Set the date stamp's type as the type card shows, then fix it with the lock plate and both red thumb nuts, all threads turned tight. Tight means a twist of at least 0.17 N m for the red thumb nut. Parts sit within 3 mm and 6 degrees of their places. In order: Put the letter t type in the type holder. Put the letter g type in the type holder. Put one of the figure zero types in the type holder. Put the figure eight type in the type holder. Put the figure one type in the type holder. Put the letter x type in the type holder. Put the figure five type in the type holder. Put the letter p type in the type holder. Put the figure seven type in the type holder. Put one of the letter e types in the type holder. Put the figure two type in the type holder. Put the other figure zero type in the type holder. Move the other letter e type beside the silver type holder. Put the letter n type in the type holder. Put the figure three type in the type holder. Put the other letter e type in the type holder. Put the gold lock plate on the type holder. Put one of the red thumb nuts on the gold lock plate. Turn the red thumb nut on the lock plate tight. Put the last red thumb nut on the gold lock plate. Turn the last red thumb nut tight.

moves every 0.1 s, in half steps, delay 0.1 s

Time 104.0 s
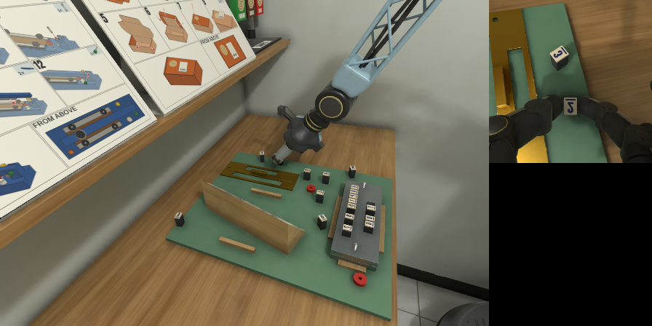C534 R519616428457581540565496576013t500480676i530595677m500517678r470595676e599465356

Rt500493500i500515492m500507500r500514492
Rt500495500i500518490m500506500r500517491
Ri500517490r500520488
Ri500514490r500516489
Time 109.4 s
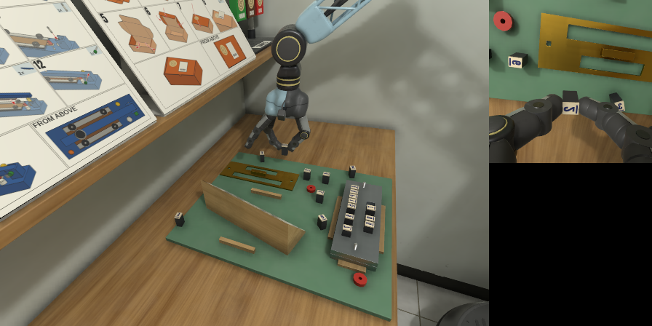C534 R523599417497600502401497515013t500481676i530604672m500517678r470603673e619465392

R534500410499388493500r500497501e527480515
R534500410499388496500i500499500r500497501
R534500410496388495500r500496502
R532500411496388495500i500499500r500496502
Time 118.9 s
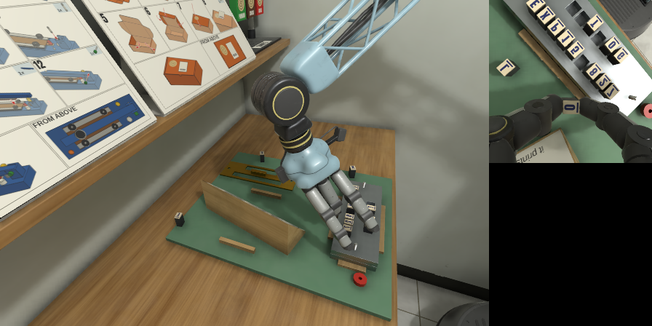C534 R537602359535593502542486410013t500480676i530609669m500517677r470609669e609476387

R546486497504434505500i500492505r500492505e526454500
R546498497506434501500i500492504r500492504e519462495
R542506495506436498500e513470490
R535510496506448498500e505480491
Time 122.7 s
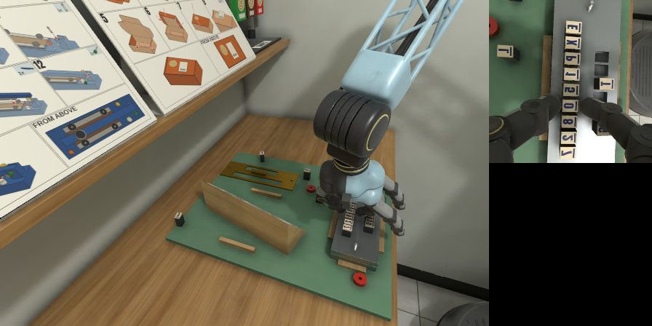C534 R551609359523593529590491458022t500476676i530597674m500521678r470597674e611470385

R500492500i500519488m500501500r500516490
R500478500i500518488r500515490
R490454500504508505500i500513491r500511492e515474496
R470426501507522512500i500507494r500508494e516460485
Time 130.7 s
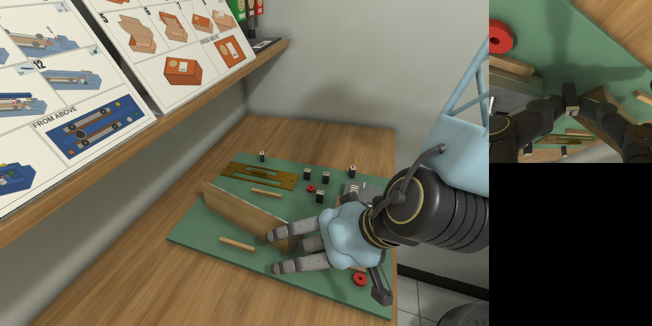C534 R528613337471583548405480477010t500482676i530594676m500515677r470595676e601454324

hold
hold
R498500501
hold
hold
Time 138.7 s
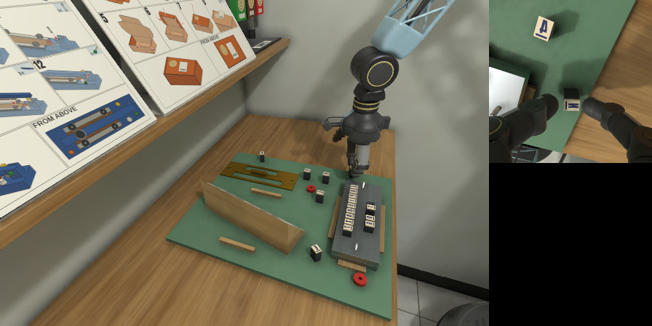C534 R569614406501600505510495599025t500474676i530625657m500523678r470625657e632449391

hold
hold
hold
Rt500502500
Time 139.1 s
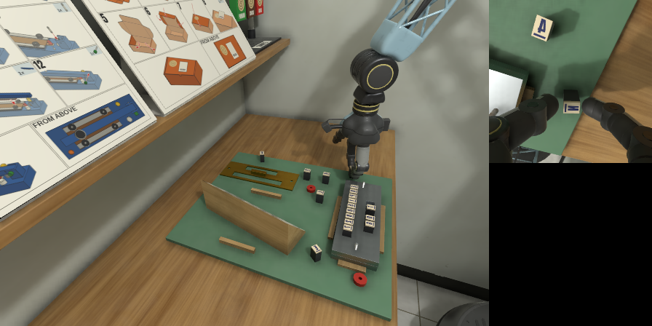C534 R569615406501600505510495599025t500475676i530625657m500523678r470625657e632449391

Rt500506500m500496501
hold
Rt500506500m500495500
Rt500506500m500494500
Rt500502500m500498500
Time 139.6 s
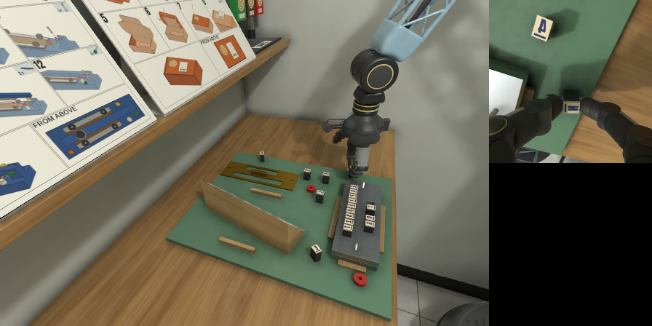C534 R569614406501600505510495599015t500481676i530625657m500519679r470625657e632449391

Rt500503499i500499501m500495498
Rt500505498i500496503m500490496r500496503
R500498500t500507496i500492507m500487494r500492507
R500484500i500492506m500488495
R499468498498496501500t500508497i500492506m500487496r500492506
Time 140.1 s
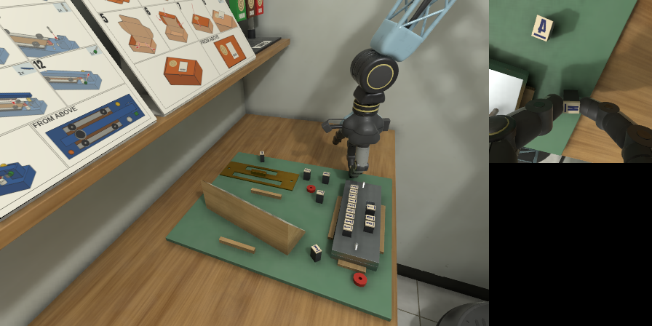C534 R569614406501600505510495599013t500481676i530620661m500518678r470620661e633449391

R499444486498484501500i500492506m500488496r500492506
R501430469500468500500i500492505r500492506
R498438438499442498500i500492505r500492505e538462491
R496460417499420498500i500492505r500494504e529476498
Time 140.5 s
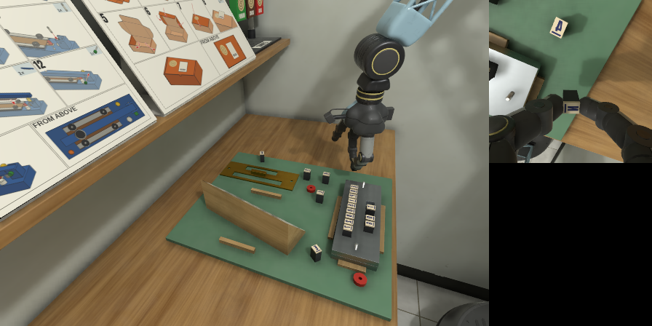C534 R569604403499600505499495600013t500481676i530611668m500518678r470612667e638442389

R495484405497406500500i500492505r500497502e515490503
R496498397497402500500i500492504r500496502e502500503
R497512398499404498500i500495502r500497501e492510503
R497520411500414500500i500497501r500498501e485516504
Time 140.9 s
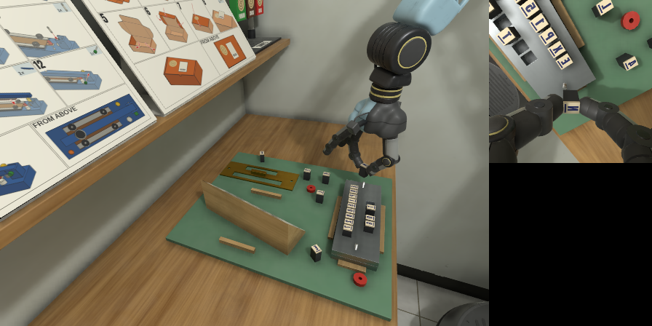C534 R568599382497600503434496575013t500481676i530600674m500518678r470604672e641440388

R497520434498436501500i500496502r500496502
R498514458498460501500
R501508482500482500500
Rr500497501
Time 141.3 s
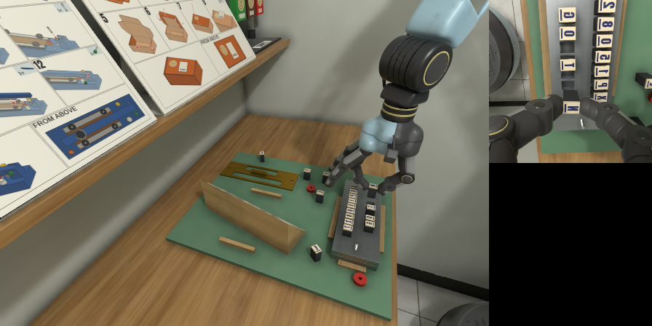C534 R568603370496600502410495544013t500481676i530596676m500518678r470601674e639442388

hold
Rr500497501
Rr500496501
R498504501498498501500
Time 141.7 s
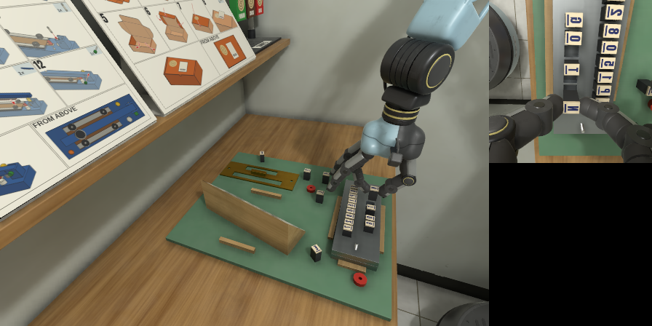C534 R568603370496600502409495542013t500481676i530595677m500518678r470597675e638442388

R500508503
R501510502
R500510500
R500510500
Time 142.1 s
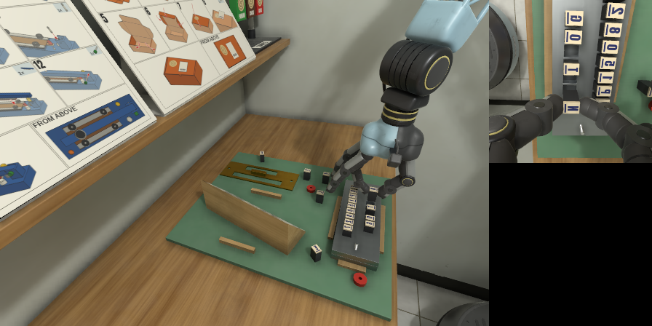C534 R568605370495600501409495541013t500481676i530595677m500518678r470594676e637443389

R501510502
R501510502
R500510500
R500510500
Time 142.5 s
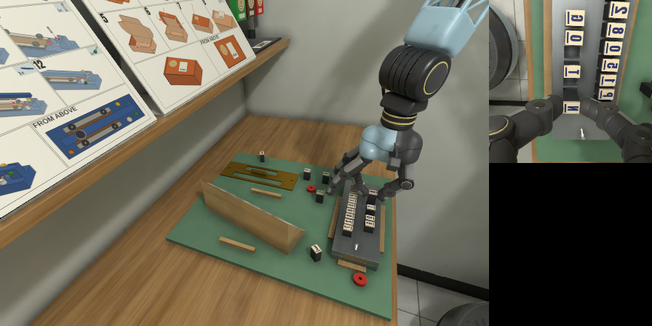C534 R568607370495600501409495541013t500481676i530595677m500518678r470594676e636444389

R500508500
R500506500
R500502500
hold
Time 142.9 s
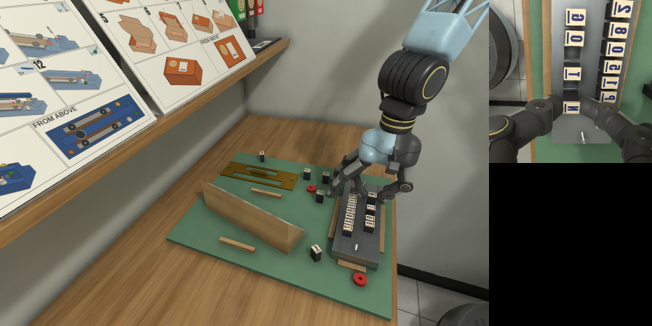C534 R568609370495600501409495541013t500481676i530595677m500518678r470594676e635445389

hold
Rt500504499m500494498
Rt500501500m500499500
Rt500499500m500501500
hold
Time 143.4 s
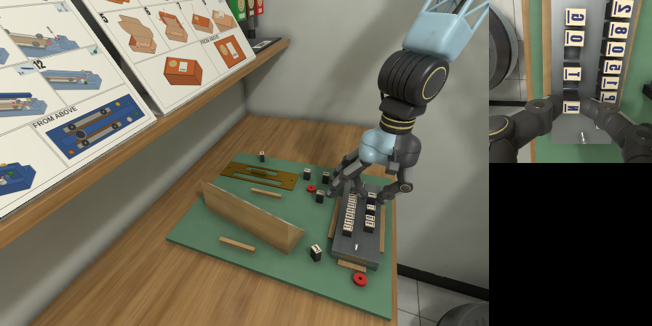C534 R568609370495600501409495541015t500481676i530595677m500519679r470594676e635445389

Rt500499500m500501500
Rt500498500i500502499r500502499
Rt500495499i500504498m500504499r500504498
hold
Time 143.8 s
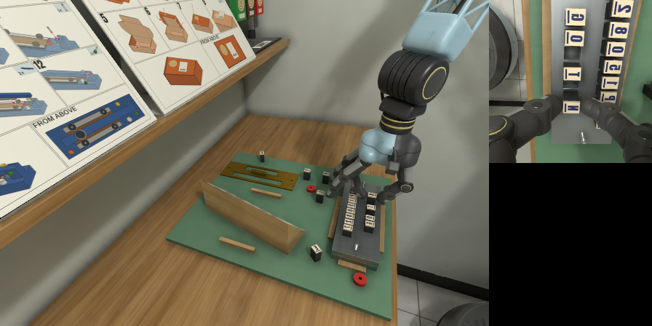C534 R568609370495600501409495541019t500478676i530596676m500521678r470595675e635445389

Rt500497500i500512493m500503500r500512494
Ri500515491r500513493
R500492500r500512494
R500482500r500508496
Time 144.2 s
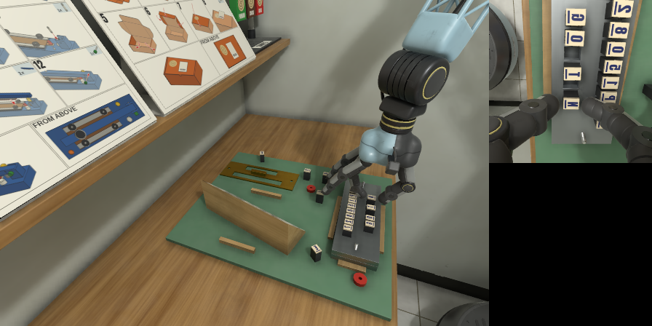C534 R568608370495600501409495541025t500475676i530610668m500523678r470608669e635445389

R495472506500494500500i500505497r500506496
R483468518500484500500i500508494r500508494
R463474541501466502500i500509493r500509493e523520546
R439488562503446500500i500508494r500509493e516548569
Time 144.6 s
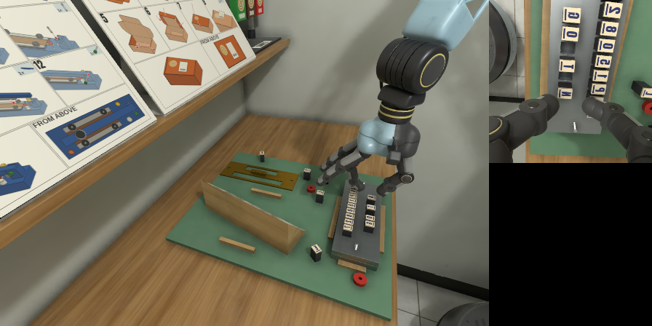C534 R564602374494600501405494530025t500475676i530618662m500523678r470618663e640444393

R426498580503434500500i500506495r500506495
R421502584503430500500
R421500581503428500500r500502498
R425500579504430502500i500504496e497578558
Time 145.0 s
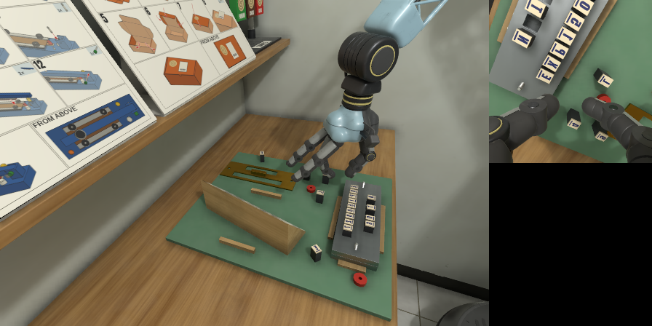C534 R551602388494600501401494488025t500475676i530621660m500523678r470624658e641455404

R425502579504432505500i500503497e498578552
R427502579505432506500e497576545
R426500578506432508500e494572538
R426500575505434509500e490572533
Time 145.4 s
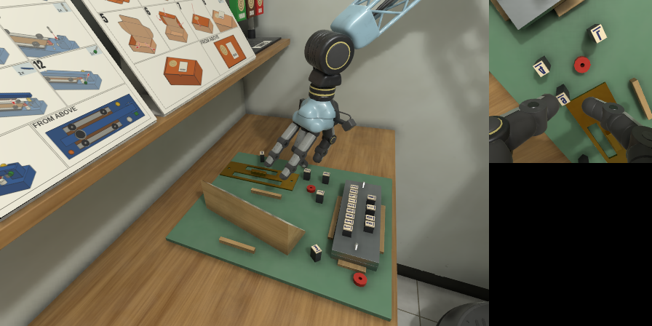C534 R535602404492600500419493442025t500475676i530620661m500523678r470624657e640472416

R429502575505436509500i500503497e488572527
R432504576506436511500e487572523
R431502571507436512500e486572518
R433508570508438514500i500503497e484576515
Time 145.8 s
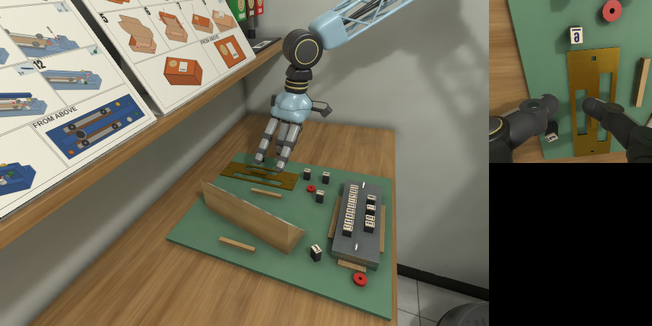C534 R520602420486599497454491412025t500475676i530619662m500523678r470624657e637487422

R434518569509440515500i500506494
R439524562509448515500
R453520547507460512500
R469514529506474508500
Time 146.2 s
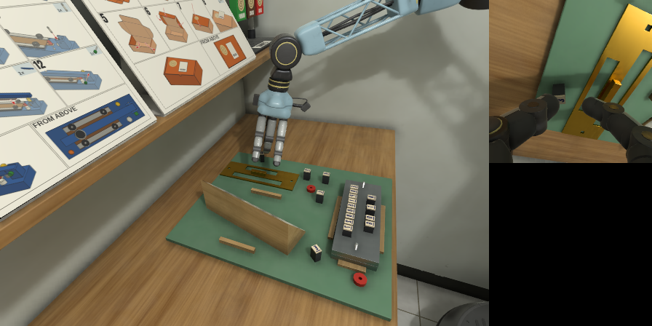C534 R507606434478598495495493400025t500475676i530619662m500523678r470624657e632506423

R485506514505488506500
hold
R502498499501500502500
hold
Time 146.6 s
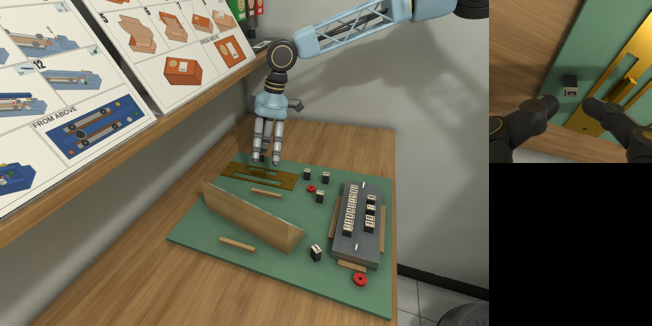C534 R505607436476597495501495400025t500475676i530619662m500523678r470624657e632508423

hold
R500500500
hold
R497510500
R497522500
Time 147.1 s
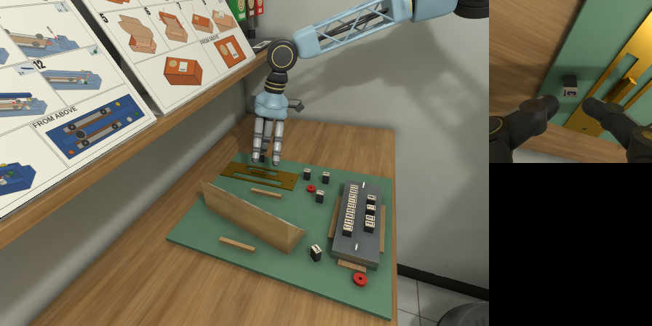C534 R505607436476597495501495400025t500475676i530619662m500523678r470624657e632508423

R497530500
R499528498
R499522498
R500516500e502518503
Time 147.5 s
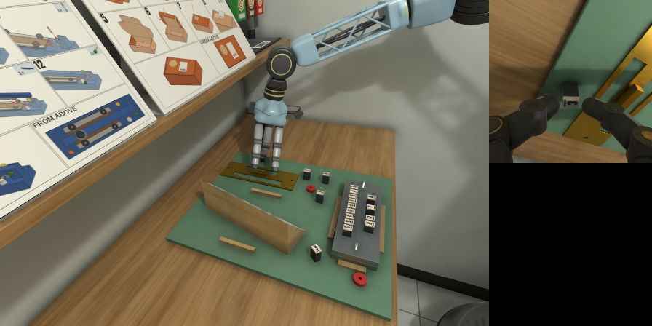C534 R504613436476597495501495400025t500475676i530619662m500523678r470624657e630511423

R500510500e502514503
Re504504502
hold
hold
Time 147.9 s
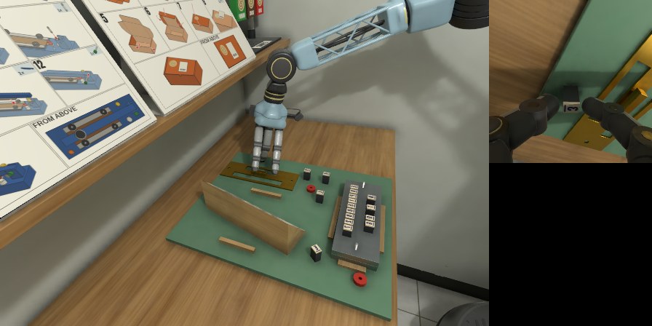C534 R504614436476597495501495400025t500475676i530619662m500523678r470624657e630513423

Rt500501500m500499500
Rt500505500m500495500
hold
Rt500505500m500495500
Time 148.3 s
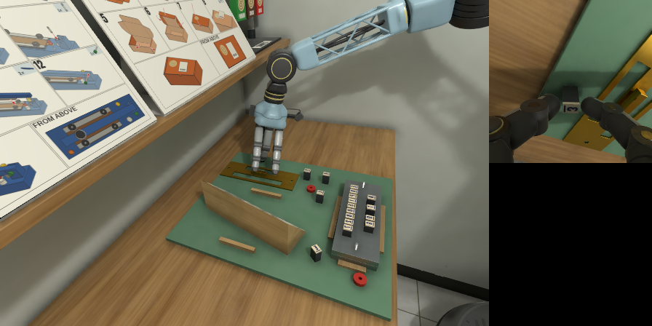C534 R504614436476597495501495400020t500477676i530619662m500521678r470624657e630513423

Rt500505500m500494500
Rt500501500m500498500
Rt500503499i500505496m500494498r500499501
Rt500506497i500501499m500490495r500494505
Rt500508497i500496503m500488495r500493506
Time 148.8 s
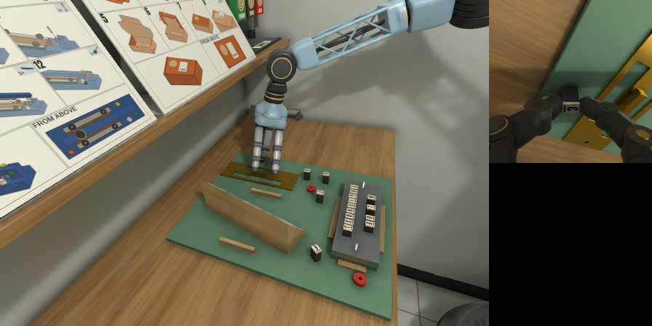C534 R504614436476597495501495400014t500480676i530620661m500517678r470623658e630513423

R500488500i500492506r500492506
R502472499500502500500t500508497i500493505m500488496r500492506
R510446487500510497500i500497502r500492506
R521424471502520493500i500499500r500492505
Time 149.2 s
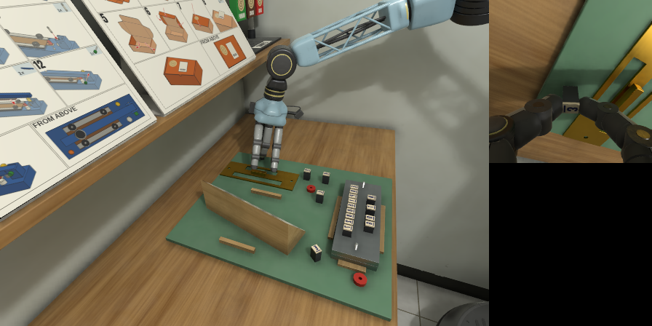C534 R505611436476597496499495400013t500481676i530608670m500517678r470614665e631511423

R532426453504534489500r500492505
R542446437506546485500r500492505e502406473
R549468426506552485500i500504497r500492505e497412467
R552482424507554487500r500492504e492422463
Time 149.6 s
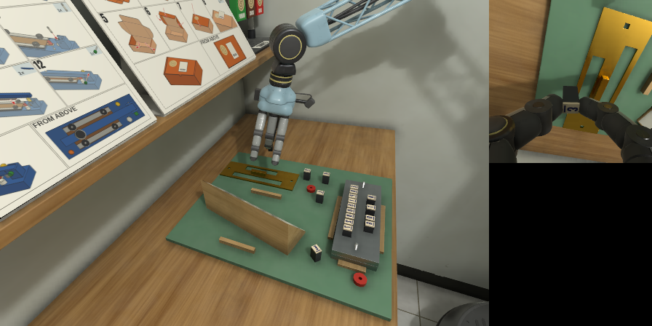C534 R512598426484599504473500404013t500481676i530603674m500517678r470605671e633493420

R555492421507556489500r500493504
R554500420507556489500
R556500419507558492500r500496502
R556498416508558497500e485440451
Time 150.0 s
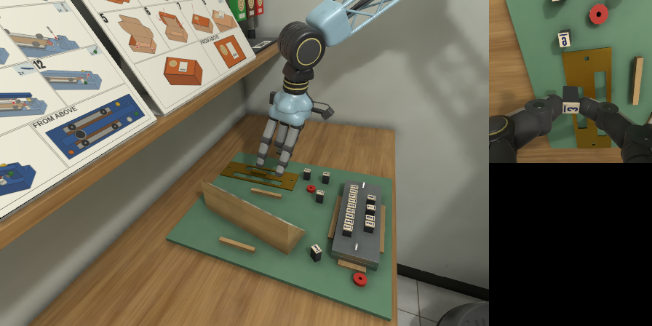C534 R523597410494599514439507421013t500481676i530602674m500517678r470597676e631477412

R559498416507558499500
R560500418506560501500
R559500416507562502500
R559498413506562505500e490448445
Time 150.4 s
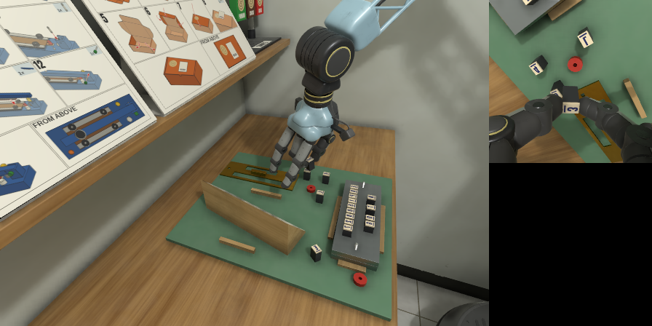C534 R537597391501598521409510459013t500481676i530602674m500517678r470595676e628461398

R562498411506562508500e494450446
R565500411505562509500e495452445
R564500410506562511500e493452439
R564506410504564512500
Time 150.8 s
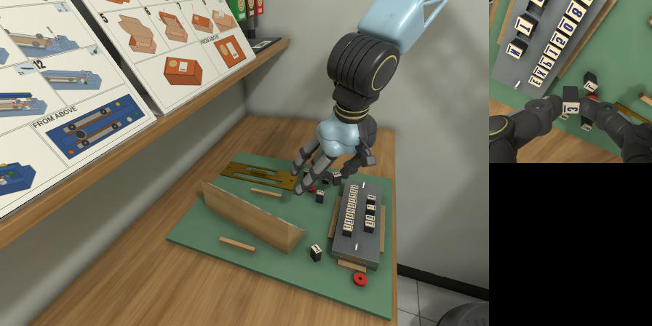C534 R549597375504597524400505497013t500481676i530602674m500517678r470595676e627453389

R564516412503562513500
R552520430503550510500
R535516450502534506500
R519510475500518503500
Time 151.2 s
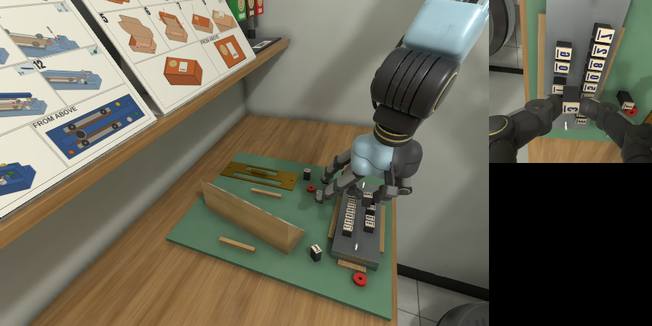C534 R561600358505597525407496537013t500481676i530602674m500517678r470595676e624445374

R508504494
hold
hold
hold
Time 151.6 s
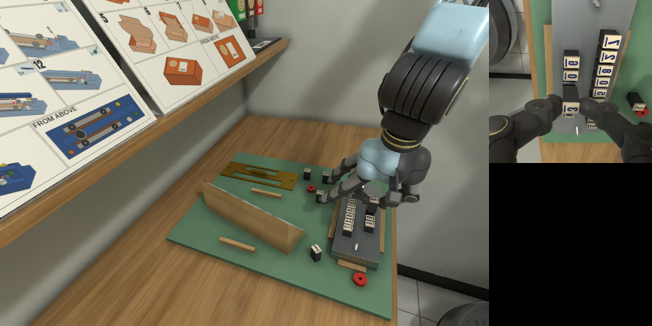C534 R562601357506597524408495540013t500481676i530602674m500517678r470595676e624444374

R498502501497500500500
R500506503
R500510503497498500500e499510516
R501512502
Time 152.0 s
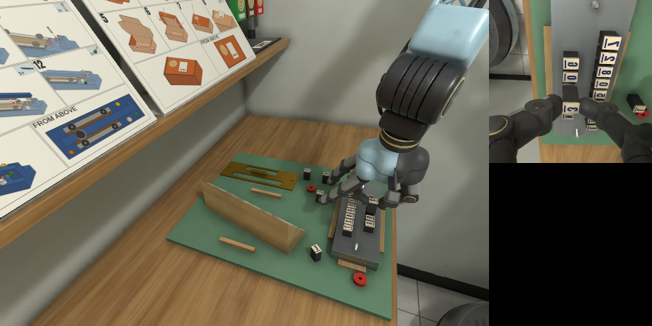C534 R562602357506597523408496540013t500481676i530602674m500517678r470595676e624445375

R500510500
R500510500
R500510500
R501510502
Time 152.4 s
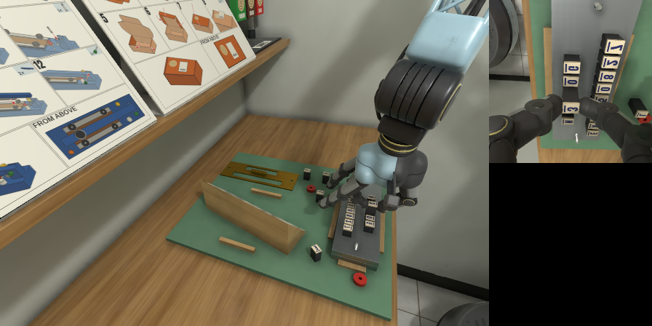C534 R562604357506597522408496539013t500481676i530602674m500517678r470595676e622447376

R500510500
R502510499
R502512499
R500512500
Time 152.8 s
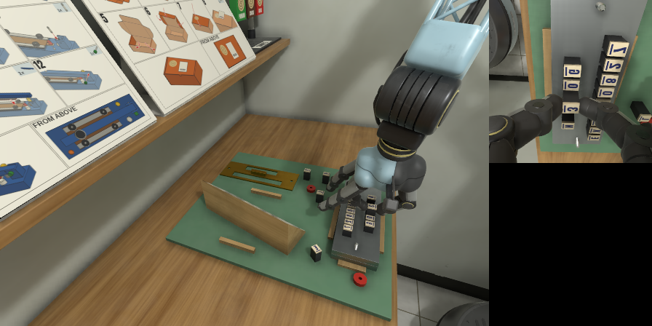C534 R562606357506597523408496539013t500481676i530602674m500517678r470595676e622448376

R500510500
R499510498
hold
R500504500
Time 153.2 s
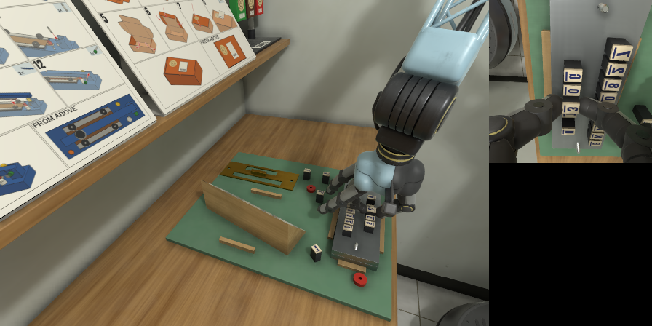C534 R562609357506597522408496539013t500481676i530602674m500517678r470595676e620450376

hold
hold
Rt500507498i500506497m500489496
R500498500t500503499i500503499m500495498
